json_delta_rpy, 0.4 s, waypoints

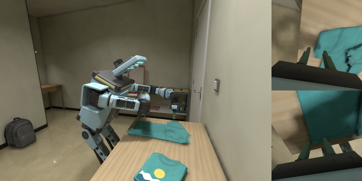R 254 151 833, -8 -6 -100, 0 -100 6, 42. L 573 217 846, 0 -9 -100, 0 -100 9, 42. Base. Camera 585 -972 1346, -30 93 -20, 95 31 -2

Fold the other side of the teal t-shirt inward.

{"right": {"position": {"x": -9.9, "y": 12.1, "z": -38.2}, "rotation": {"roll": 0.0, "pitch": 0.6, "yaw": 0.4}}, "left": {"position": {"x": -2.4, "y": -4.0, "z": -49.4}, "rotation": {"roll": 0.0, "pitch": 0.6, "yaw": -0.1}}}
